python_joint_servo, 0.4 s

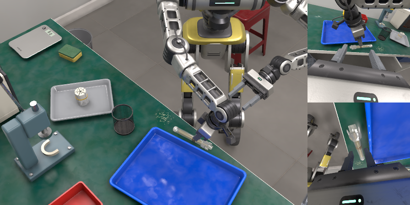R joints 82 -2 -101 37 -94 101 -17, 524 -100 806, -23 -35 -91, 84 -55 0, 33. L joints 45 54 -66 124 -140 24 23, 443 41 905, 54 -77 -34, -82 -57 0, 66. Torso joints 348. Camera 1368 -216 1936, -66 -4 -75, -3 100 -3
right.servo_j([1.431, -0.042, -1.756, 0.639, -1.637, 1.771, -0.302])
right.gripper.move(0.033)
left.servo_j([0.791, 0.944, -1.154, 2.171, -2.448, 0.420, 0.410])
left.gripper.move(0.066)
torso.move(0.348)

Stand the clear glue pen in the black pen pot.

right.servo_j([1.364, -0.062, -1.779, 0.580, -1.661, 1.706, -0.324])
